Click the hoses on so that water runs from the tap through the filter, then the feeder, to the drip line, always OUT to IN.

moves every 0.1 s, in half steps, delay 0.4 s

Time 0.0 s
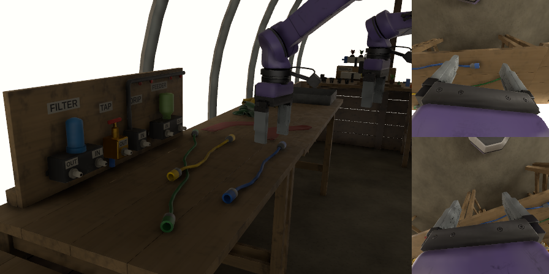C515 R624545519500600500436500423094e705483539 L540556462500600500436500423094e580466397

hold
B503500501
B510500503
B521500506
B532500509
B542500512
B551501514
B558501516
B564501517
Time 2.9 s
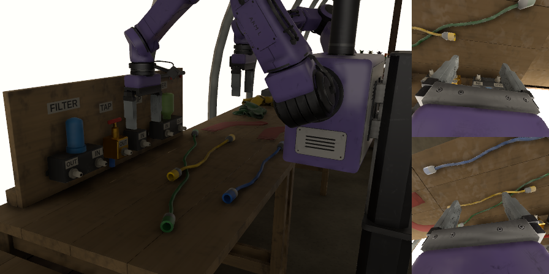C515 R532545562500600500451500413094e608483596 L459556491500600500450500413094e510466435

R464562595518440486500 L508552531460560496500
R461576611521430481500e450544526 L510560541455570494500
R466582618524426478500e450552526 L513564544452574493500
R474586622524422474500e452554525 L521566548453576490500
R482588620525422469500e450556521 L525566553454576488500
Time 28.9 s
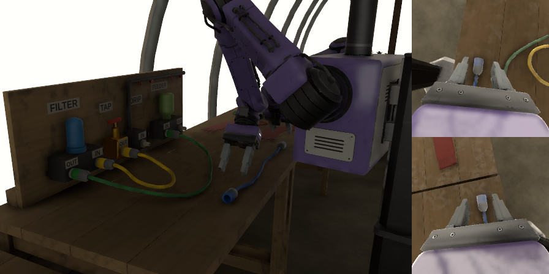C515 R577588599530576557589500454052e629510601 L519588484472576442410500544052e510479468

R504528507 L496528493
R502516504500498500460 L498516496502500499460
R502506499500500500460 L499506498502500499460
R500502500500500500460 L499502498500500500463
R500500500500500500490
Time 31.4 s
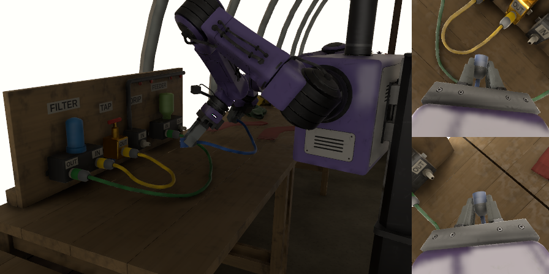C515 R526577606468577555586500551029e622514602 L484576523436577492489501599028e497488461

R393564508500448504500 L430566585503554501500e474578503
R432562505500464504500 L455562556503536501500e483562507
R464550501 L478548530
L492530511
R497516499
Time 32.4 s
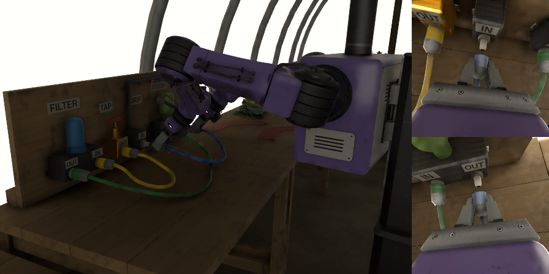C515 R490589609442576529544500590029e602523600 L461589551442577528544500590028e485511459

R486500508 L488496507
R479500511 L481496510
R475500513 L475498513
R475500513 L475498513
R477500512 L477498512
R484500509
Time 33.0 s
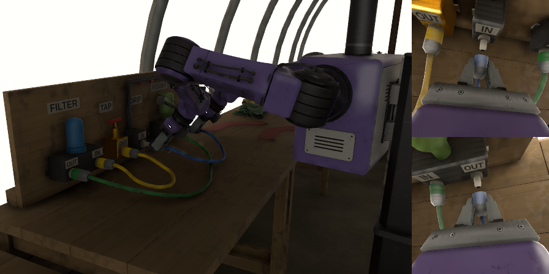C515 R489589609442577528544500590029e601523599 L460589551442577528544500590028e485512460

hold
L496500500
L498500501
hold
hold
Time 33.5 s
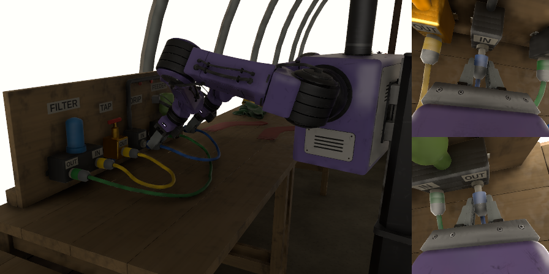C515 R485589612443577528544500590029e597524598 L456589553442577528544500590028e486513461

R489500506 L489500506
R479500511e480512493 L479500511
R467500515 L468500517
R462502518 L460500519
R458502523 L458500523e501518511
R460502522 L460500522
R460502522 L458500523
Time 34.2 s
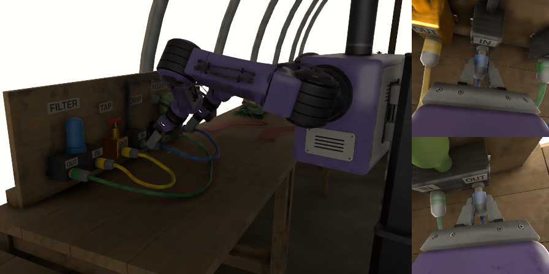C515 R484589612443577528544500590029e596524597 L455589554443577528544500590028e486513461

R462502518 L462500518
R476502511 L476500511
R489502506 L489500506
R498502501 L498500501
R505502497 L505500497
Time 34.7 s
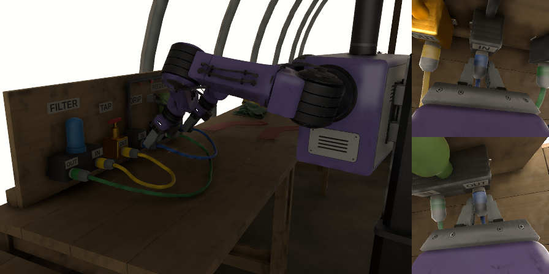C515 R481589613444579527544500590029e591526595 L453589555444578527544500590028e486516463

R507502496 L507500496
L505500497
R505502497
hold
hold
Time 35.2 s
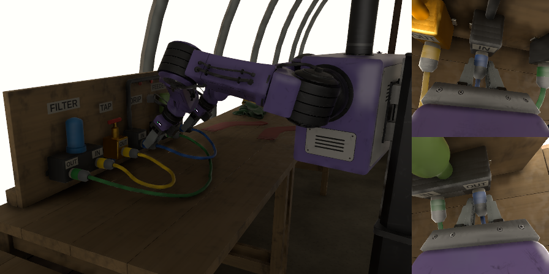C515 R481589613443578528544500590029e593525596 L453589555443577528544500590028e486514462

R503502496500500500523 L501500497500500500524
R502502499 L502500499
hold
R502492499 L502494499
R507470496e514490506 L509470495e499486489
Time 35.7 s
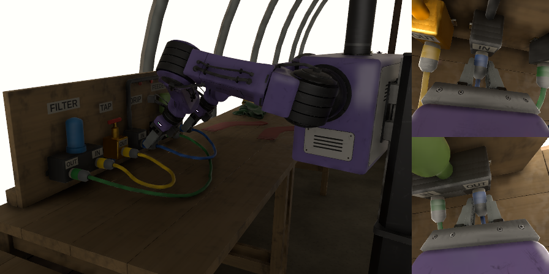C515 R481589613442577528544500590029e594524597 L453589555442576529544500590028e486513462

R519438492e528476510 L517438489e498468479
R536398492e547458516 L530400475e499446460
R560378497e569448519 L539378454e498430442
R593398516e600460526 L543400415e493432411
R619434536e623478527 L542434384e488446386
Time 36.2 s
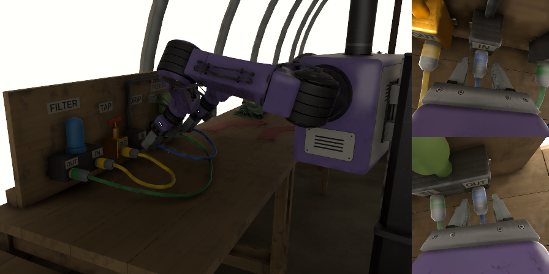C515 R482589613443577529544500590052e595524597 L453588555442577529544500590052e486513461

R621470544e623496522 L537472375e488466386
R604490542e605506514 L530490391e492480400
R569498527 L519498426e496490434
R538502516
hold
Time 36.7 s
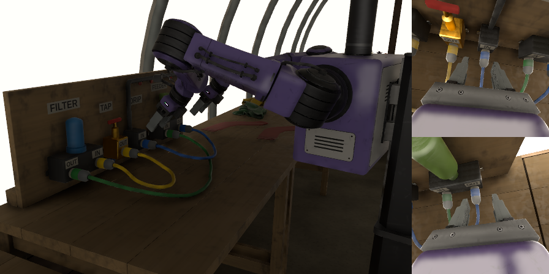C515 R492571613442576529544500590052e609517601 L459571547442576529545500590052e485502449

R504502503499500498500
hold
hold
hold
hold
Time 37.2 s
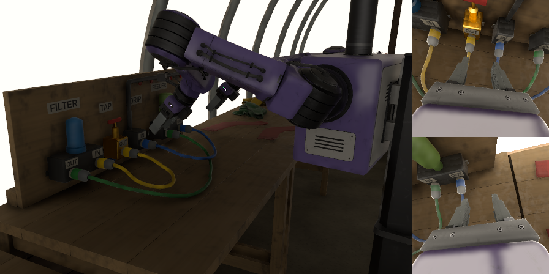C515 R508569620442576529544500590052e623518603 L464568530442576529545500590052e484499436

hold
hold
hold
hold
hold
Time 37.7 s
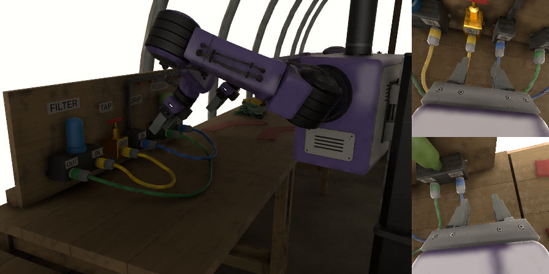C515 R508569620443577528544500590052e623518603 L464569530442576529544500590052e484499436

hold
hold
hold
hold
hold
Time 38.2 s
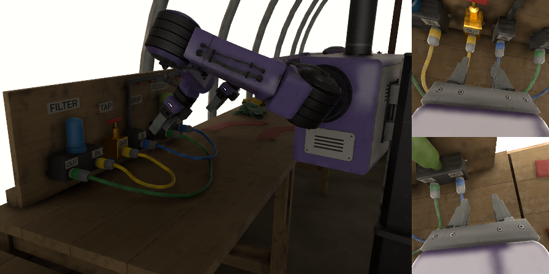C515 R508569620443577528544500590052e623518603 L464569530442577529544500590052e484499436

done
